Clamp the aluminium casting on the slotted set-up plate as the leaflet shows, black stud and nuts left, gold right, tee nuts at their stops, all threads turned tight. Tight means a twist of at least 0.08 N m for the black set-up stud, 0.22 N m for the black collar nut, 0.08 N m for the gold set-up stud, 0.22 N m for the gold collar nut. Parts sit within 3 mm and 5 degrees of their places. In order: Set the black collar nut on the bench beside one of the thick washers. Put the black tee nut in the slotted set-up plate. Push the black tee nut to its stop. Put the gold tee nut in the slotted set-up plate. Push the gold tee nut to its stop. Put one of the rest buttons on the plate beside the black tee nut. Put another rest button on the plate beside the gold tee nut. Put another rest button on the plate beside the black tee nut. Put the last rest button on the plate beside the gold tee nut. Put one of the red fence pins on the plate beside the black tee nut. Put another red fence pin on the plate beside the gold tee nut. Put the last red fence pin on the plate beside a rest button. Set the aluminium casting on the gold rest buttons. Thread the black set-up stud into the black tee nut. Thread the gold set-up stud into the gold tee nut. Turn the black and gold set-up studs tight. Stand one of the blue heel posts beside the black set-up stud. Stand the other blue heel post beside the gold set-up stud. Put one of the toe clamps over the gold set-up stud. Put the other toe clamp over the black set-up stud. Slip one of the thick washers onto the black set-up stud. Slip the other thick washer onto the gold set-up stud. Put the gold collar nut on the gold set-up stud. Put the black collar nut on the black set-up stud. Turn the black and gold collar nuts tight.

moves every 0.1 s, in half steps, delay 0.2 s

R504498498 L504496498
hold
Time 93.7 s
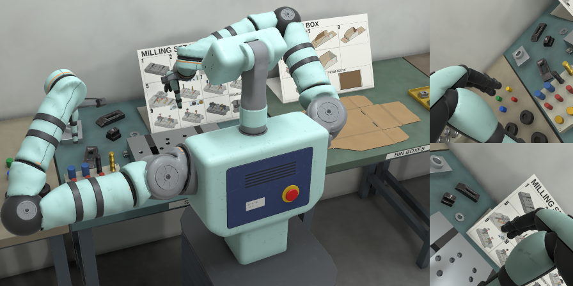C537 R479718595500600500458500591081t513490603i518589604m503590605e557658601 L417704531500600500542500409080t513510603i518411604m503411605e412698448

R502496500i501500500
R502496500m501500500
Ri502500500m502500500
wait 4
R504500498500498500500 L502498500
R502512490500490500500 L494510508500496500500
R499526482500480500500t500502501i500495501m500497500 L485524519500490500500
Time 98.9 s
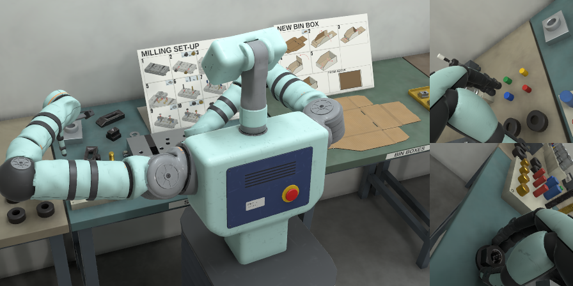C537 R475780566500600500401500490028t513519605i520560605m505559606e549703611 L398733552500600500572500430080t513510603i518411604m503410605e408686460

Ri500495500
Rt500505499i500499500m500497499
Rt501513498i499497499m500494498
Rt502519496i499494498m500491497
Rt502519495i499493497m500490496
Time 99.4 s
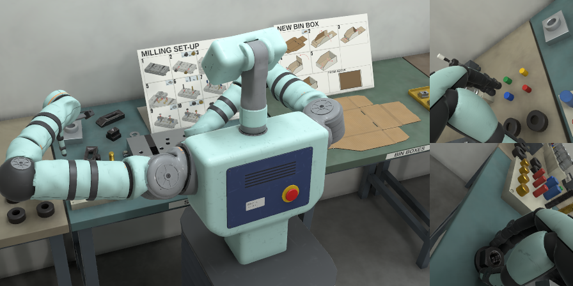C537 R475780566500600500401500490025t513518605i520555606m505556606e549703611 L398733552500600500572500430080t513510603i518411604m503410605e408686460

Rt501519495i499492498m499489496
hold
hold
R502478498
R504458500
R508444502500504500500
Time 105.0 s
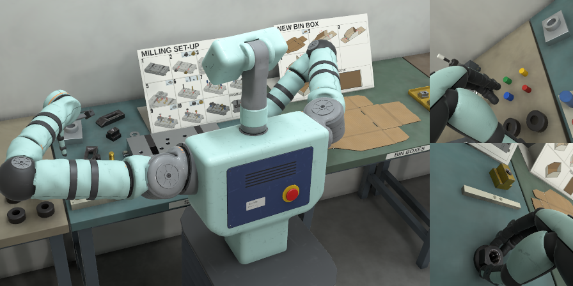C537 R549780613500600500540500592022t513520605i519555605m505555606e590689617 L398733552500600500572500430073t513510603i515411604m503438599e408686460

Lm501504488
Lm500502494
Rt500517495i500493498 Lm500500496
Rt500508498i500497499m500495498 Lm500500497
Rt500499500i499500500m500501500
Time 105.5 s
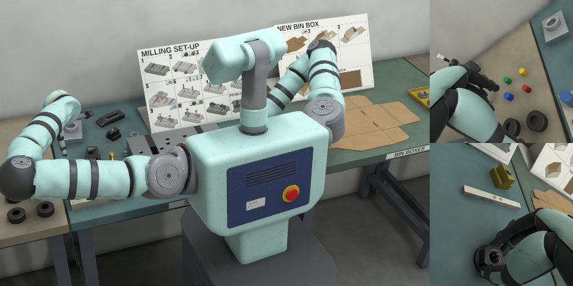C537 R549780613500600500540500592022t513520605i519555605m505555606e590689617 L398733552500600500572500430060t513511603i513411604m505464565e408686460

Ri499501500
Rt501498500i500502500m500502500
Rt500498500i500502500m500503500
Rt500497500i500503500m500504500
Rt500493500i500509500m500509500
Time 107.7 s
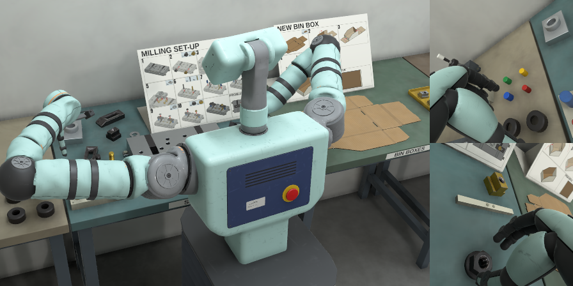C537 R549772613499600500539500592041t513512605i520566605m506566606e592685616 L398733552500600500572500430060t513511603i513411604m505463563e408686460

R480408507500464500500
R476408509500456498500
R474410511500452498500
R474414511500450500500
R478428509500458502500
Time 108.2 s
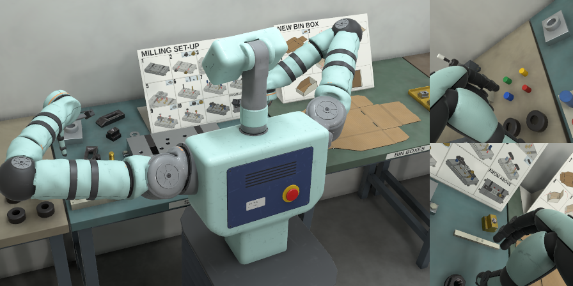C537 R543745615500600500503500600041t513512605i520566605m506566606e606665606 L398733552500600500572500430060t513511603i513411604m505463563e408686461

R484448507500470502500
R492470504500484500500
R498488502500494500500
hold
R502498498
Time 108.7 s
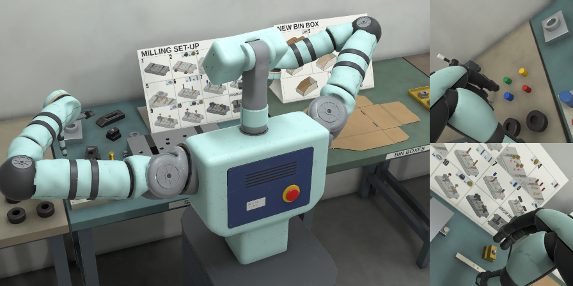C537 R539734617500600500479500598041t513512605i520566605m506566606e613662600 L398733552500600500572500430060t513511603i513411604m505463563e408686461

hold
hold
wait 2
L500498498500502498500
L496502500500502496500e498506500
L494504500500504494500e496512502
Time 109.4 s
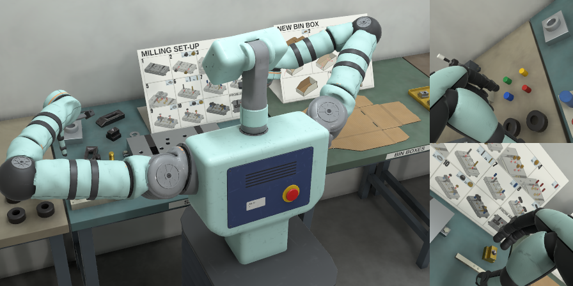C537 R538734617500600500479500598041t513512605i520566605m506566606e614662600 L398733552500600500572500430060t513511603i513411604m505463563e408686461

L494506502500504494500e494518502
L494508506502506492500e494518504
L496512510502510490500e492522506
L499514514504512488500e492524510
L501516522504514488500e489528518
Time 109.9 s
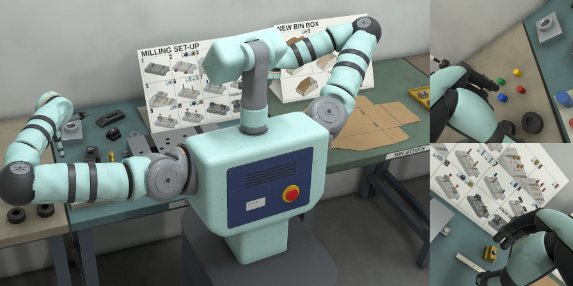C537 R538734617500600500479500598041t513512605i520566605m506566606e614662600 L396736553507600500568496427060t513511603i513411604m505463563e407690461

L505518530503518486500e487530523
L509518538505522486500e485530533
L516518543506524488500e483534539
Re498500502 L522514551506526490500e484528547
L530512559508530490500e484526557
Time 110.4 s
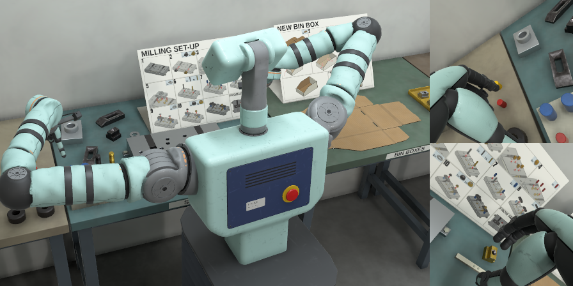C537 R538734617500600500479500598041t513512605i520566605m506566606e614663600 L397742562519598501554490416060t513511603i513411604m505463563e404698466

Re500502500 L535508567508532492500e486518561
L539502569508534496500e488508564
L541492568508534500500e491496568
L543494566506534502500e495492570
L541486564506532506500e499482572
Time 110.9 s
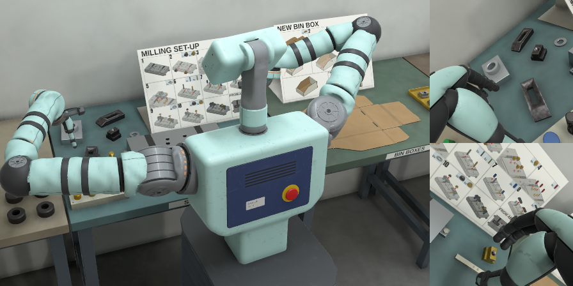C537 R538733617500600500479500598041t513512605i520566605m506566606e614662600 L406744579526596499526492404060t513511603i513411604m505463563e400702481

Re500500502 L536478561506532510500e503470568
L532480555506530510500e504468564
L526472551507526514500e508462560
L520468543505522516500e510462550
L515470535505518516500e512460546
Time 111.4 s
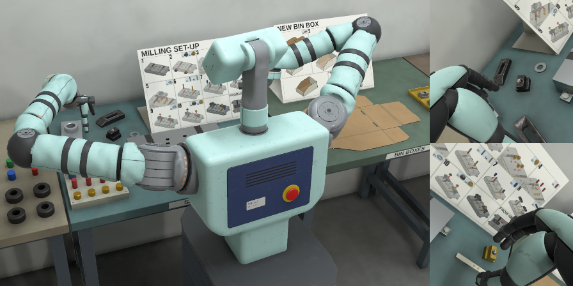C537 R539734617500600500479500598041t513512605i520566605m506566606e614662601 L415741596519598497496498400060t513511603i513411604m505463563e400696499

L511470530505516514500e511464534
L505468524505514514500e511462528
L503474518504510512500e509472524
Re496496500 L501476514504508510500e509476518
L502484508502506508500e509482514
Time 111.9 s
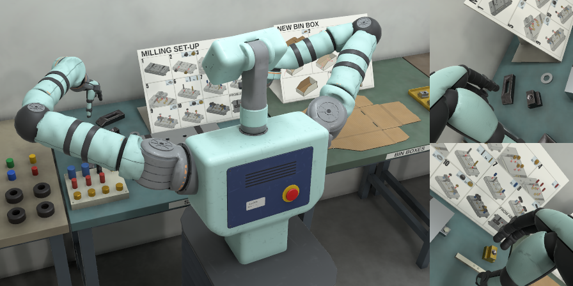C537 R539734617500600500479500598041t513512605i520566605m506566606e614663600 L417734606505600499480500402060t513511603i513411604m505463563e403686510

hold
L500494500
hold
hold
hold
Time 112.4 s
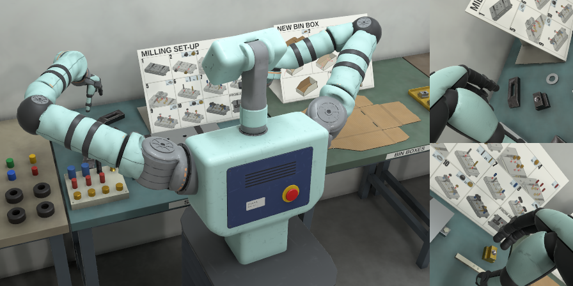C537 R539734617500600500479500598041t513512605i520566605m506566606e614662600 L416731608500600500477500403060t513511603i513411604m505463563e404681512

hold
hold
L500498498
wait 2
L502498498
L506512508500506500500
L511528520500512500500t500497501i500502501
L515550535500518500500t500492501i500508501
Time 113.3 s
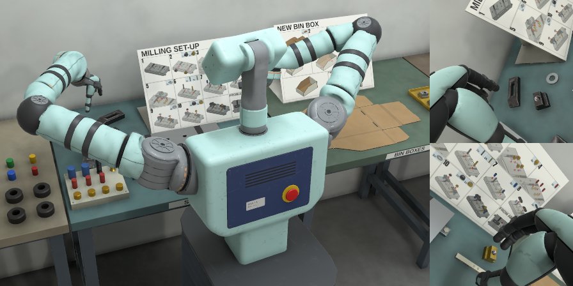C537 R539734617500600500479500598041t513512605i520566605m506566606e614662600 L416731607500600500477500403060t513511603i513411604m505463563e404682512

L518570547500526502500t500489501i500511501
L520578555500530502500t500488500i500512500
L522582555502530500500t500489500i500508499
L522580553502530500500t500495500i500502499
L520574551502528502500t500497500i500501500
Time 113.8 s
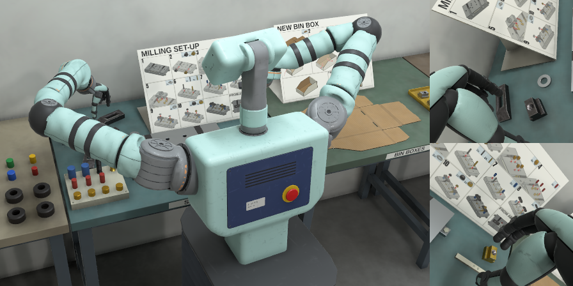C537 R539734617500600500479500598041t513512605i520566605m506566606e614662600 L420747618500600499458499409043t513500605i513423606m505463563e407693526

L515556537502522502500t500492500i500507500m500500499
L511536522500514500500t500498500i500503500m500500499
L506518510500508500500t500493500i500509500
L504504504t500502500i500499500m500500501
L502498500502500502500m500500501
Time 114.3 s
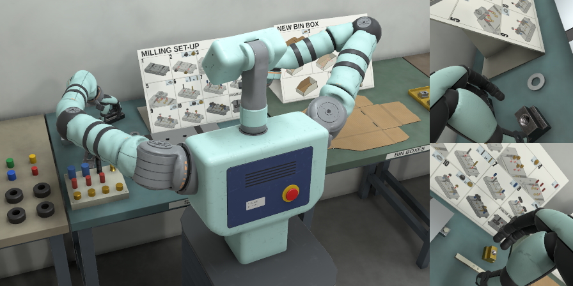C537 R539734617500600500479500598041t513512605i520566605m506566606e614662600 L424765630501600499439500421030t513490605i513430605m505463562e417709542

hold
hold
hold
L502508498
L502520500
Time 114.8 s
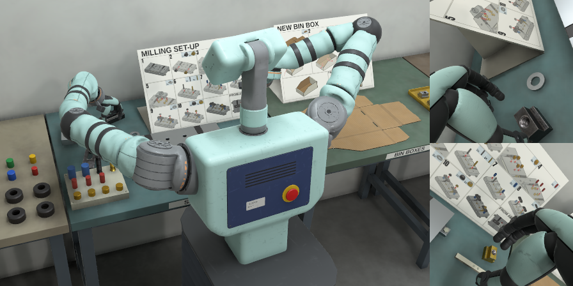C537 R539734617500600500479500598041t513512605i520566605m506566606e614662600 L425766631500600500438500422032t513492605i513430605m505463563e419710543

L502532500e519518515
L500538498
L502534498
L502526496
L502512496
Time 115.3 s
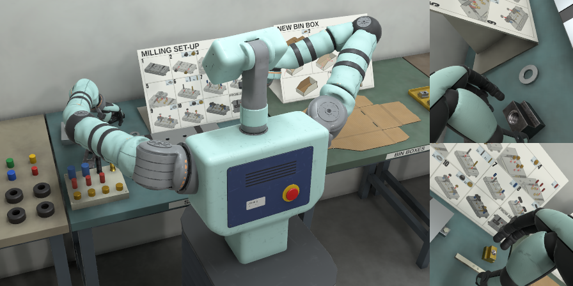C537 R539734617499600500479500598041t513512605i520566605m506566606e614662600 L425775632500600500438500422032t513492605i513430605m505463563e422715545

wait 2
Lt500497500i500503500
Lt500495500i500505500
Li500505500
Lt500496500i500505500
Lt500496500i500505500
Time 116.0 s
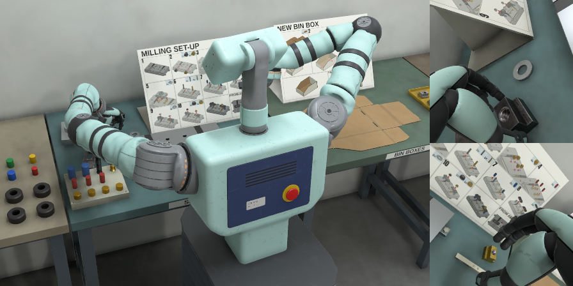C537 R539734617499600500479500598041t513512605i520566605m506566606e614662600 L425777632500600500438500422029t513490605i513432605m505463563e422716545

Lt500496500i500505500
Lt500501500i500505500
Lt500497500i500502500
Lt500490498i500509498m500500498
Lt501481496i502515496m500500497
Lt501480495i502518495
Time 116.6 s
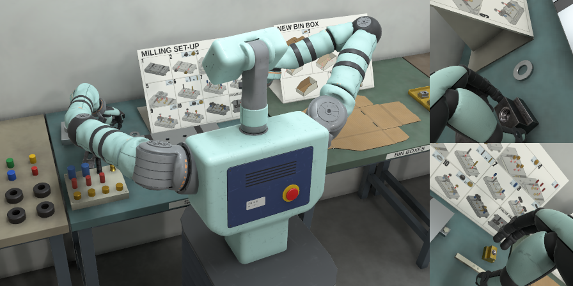C537 R539734617500600500479500598041t513512605i520566605m506566606e614662600 L425777632500600500438500422023t513487605i513439605m505463563e422716545

Lt501480495i502519495m500500497
Lm500500497
hold
Lm500500497
hold
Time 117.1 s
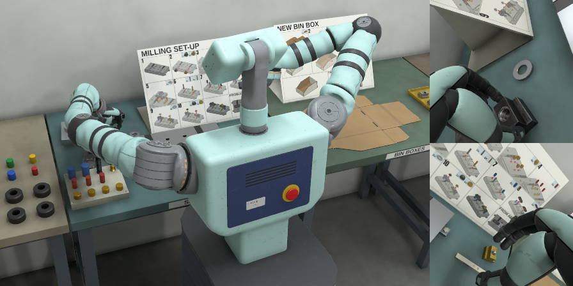C537 R539734617500600500479500598041t513512605i520566605m506566606e614662600 L425777632500600500438500422020t513484604i512439605m505463558e422716545

hold
Lm500500498
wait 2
L500478496m500499498
L502460496
L509440484500492500500
L517426467500482500500
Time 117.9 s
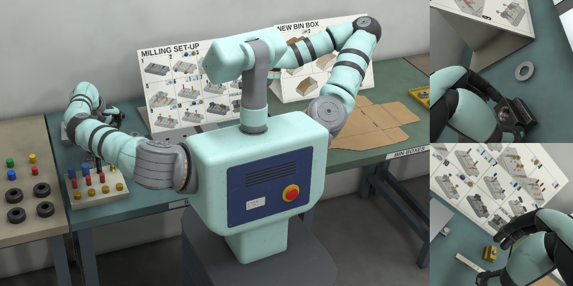C537 R539734617500600500479500598041t513512605i520566605m506566606e614662600 L424774632500600500438500422020t513484604i512439605m505463553e421715545

R502496496 L528430449500470500500e448424440
L535444433500462500500e456412438
L541456422500456500500
L545464418500454498500
L547466418500454496500
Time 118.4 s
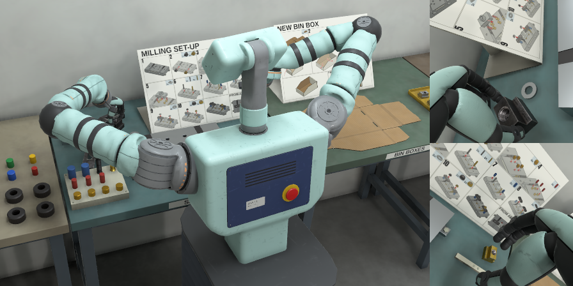C537 R539734617500600500479500598041t513512605i520566605m506566606e614662600 L431759620499600500459500409020t513484604i512439605m505462553e410698531

L545468422498456498500
L536474441500466498500
L523482461500476500500
L511488480
hold
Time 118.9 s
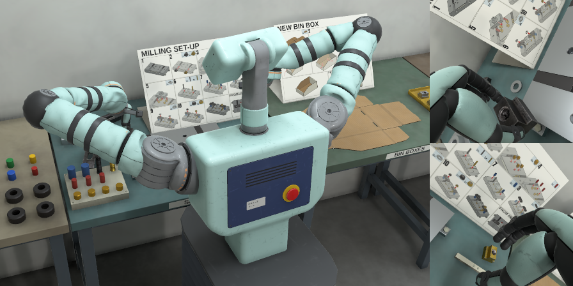C537 R539734617500600500479500598041t513512605i520566605m506566606e614662600 L441752601500600501495501400020t513484604i512439605m505462553e406681518

L502496498500500498500
hold
L502496498500500500500
Lt500481496 B499500499
B491496495
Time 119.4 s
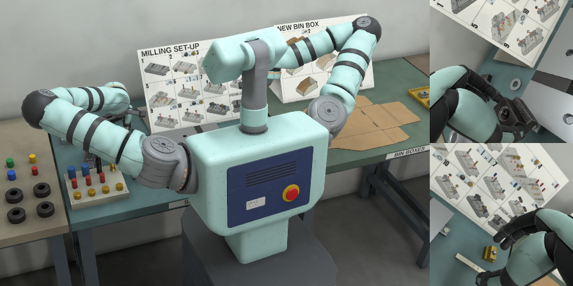C537 R539734617500600500479500598041t513512605i520566605m506566606e614662600 L442752600500600500499500400020t513484604i512439605m505462553e406680517

B478490488
B466484482
B462483480
B467485483
B480491490
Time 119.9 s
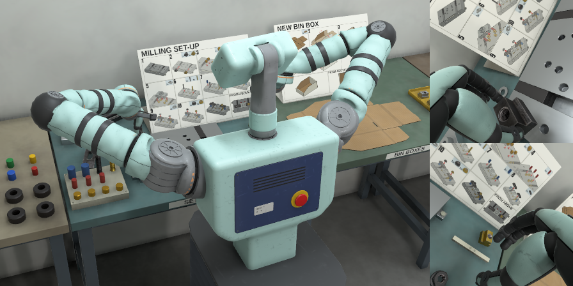C537 R551734609500600500483500599041t513512605i520566605m506566606e624662591 L454752596501600500495500400020t512484604i512439605m505462553e413680514

hold
hold
hold
hold
hold
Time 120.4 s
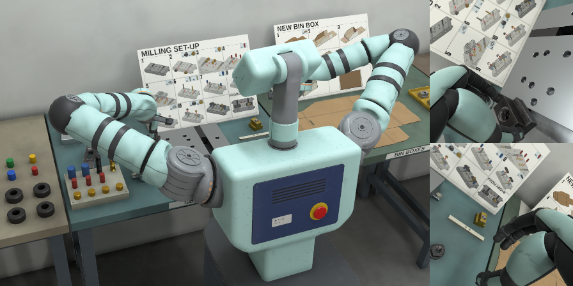C537 R560734604500600500485500599041t513512605i520566605m506566606e634662582 L463752593501600500492500400020t512484604i512439605m505462553e422680512

hold
L504494496
hold
hold
hold
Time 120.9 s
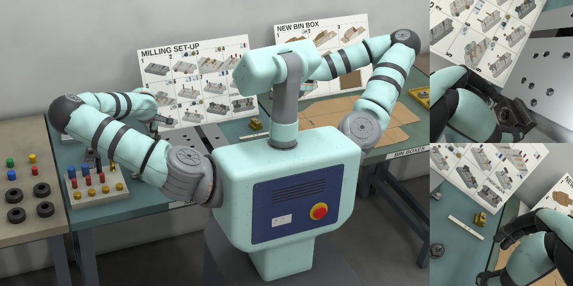C537 R561733603499600500485500599041t513512605i520566605m506566606e634662582 L464751592500600500492500400020t512484604i512439605m505462553e422680512

L509494482500492500500
L517494461500480500500
L526498441500466500500
L531504427500456500500
L531526427500458500500
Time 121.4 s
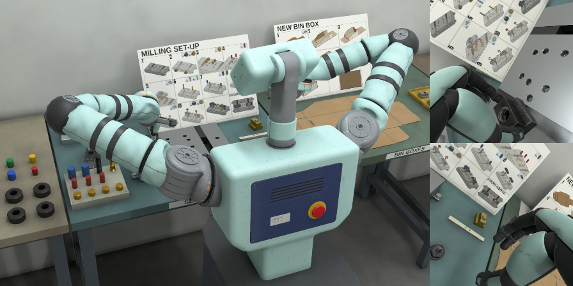C537 R561734603499600500485500599041t513512605i520566605m506566606e634662582 L465752588500600500503500400020t512484604i512439605m505462553e421680511

L526550437498464500500
L517570461498476500500
L509576482500488500500e505548536
L504560492
L502536496
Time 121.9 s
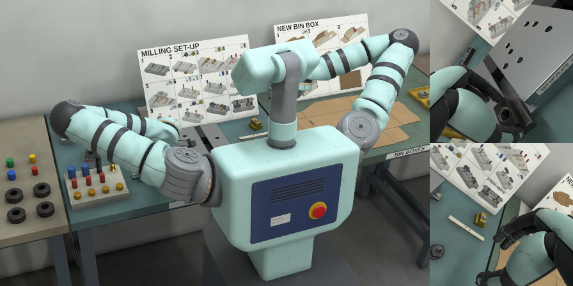C537 R561734603500600500485500599041t513512605i520566605m506566606e634662582 L472765573500600500533500406020t512484604i512439605m505462553e421686515

L502516496
L500504496
L500500498
hold
hold
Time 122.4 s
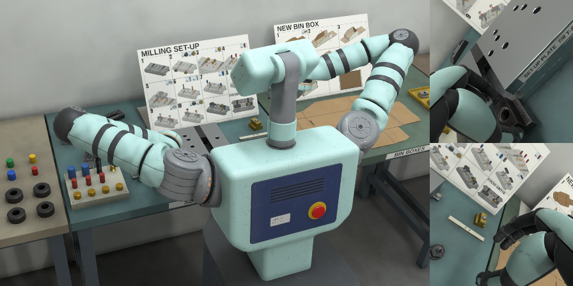C537 R561734603500600500485500599041t513512605i520566605m506566606e634662582 L472773572500600500534500406020t512484604i512439605m505462553e422693518

hold
L502494498
L504492502500498500500t502481495
L506492506500496500500
L506494508
L502494508
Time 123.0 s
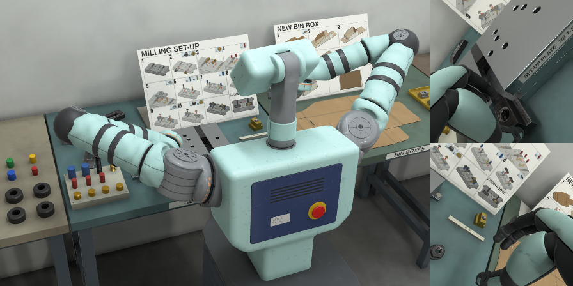C537 R561734603500600500485500599041t513512605i520566605m506566606e634662582 L472773573500600500535500406020t512484604i512439605m505462553e422693519

L498494508
L496494508
L496496510
L500496500500500500500
Lt502477496i502514496
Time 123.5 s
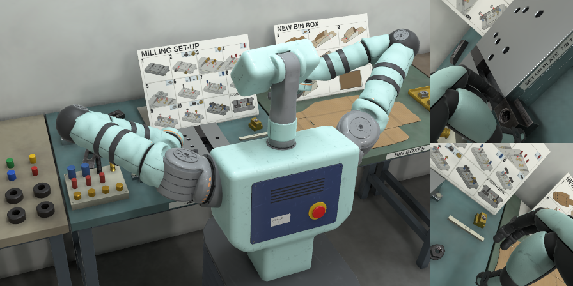C537 R561734603499600500485500599041t513512605i520566605m506566606e634662582 L472772575501600500536500407022t512487604i512442605m505462553e423692520

Lt502476495
L500496498t502478496
hold
hold
hold
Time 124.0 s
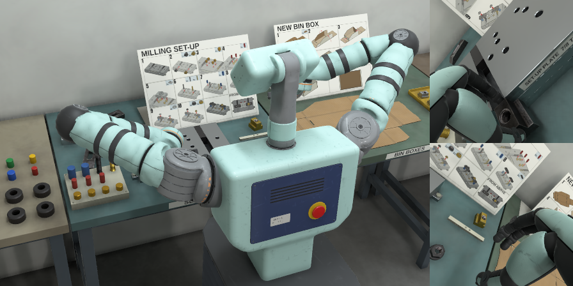C537 R561734603500600500485500599041t513512605i520566605m506566606e634662582 L472772575501600499536499407022t512487604i512442605m505462553e423693520

L504496492500498502500
L505496486
L506496488t502478495i503517495
hold
hold
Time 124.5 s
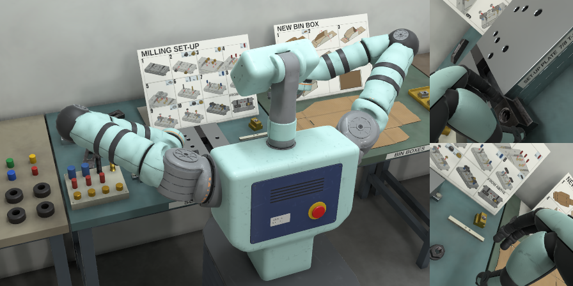C537 R561734603500600500485500599041t513512605i520566605m506566606e634662582 L473772574500600500536500407021t512485605i512440605m505462553e423693521

hold
hold
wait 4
L500496498502502500500
L500496496504504502500
L500496496504502502500
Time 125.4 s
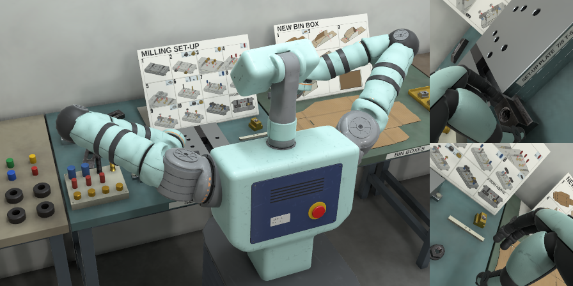C537 R561734603500600500485500599041t513512605i520566605m506566606e634662582 L473772573500600500536500407021t513485605i513440605m505462553e423693521

L498496502
L496496508
L496496508
L496496508
L496496510
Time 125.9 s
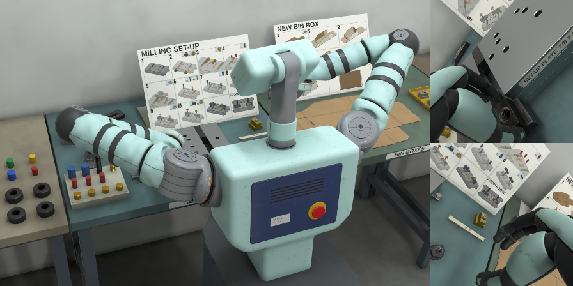C537 R561734603500600500485500599041t513512605i520566605m506566606e634662582 L472773574499600502535502406021t513485605i513440605m505462553e423693520

L498494508
L500494502
hold
hold
L496494512
L491494526
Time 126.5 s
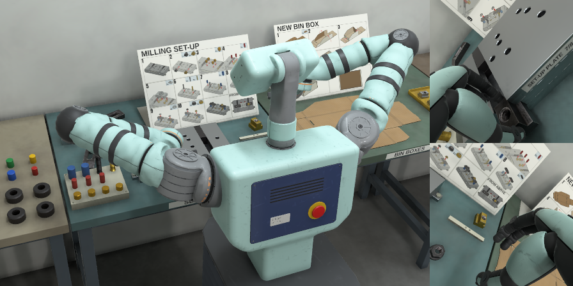C537 R561734603500600500485500599041t513512605i520566605m506566606e634662582 L472773576499600502535502406021t513485605i513440605m505462553e423693520

L485494539
L484494545
L484494547e511498516
L484494545e511496516
L485494539502502502500e511498516
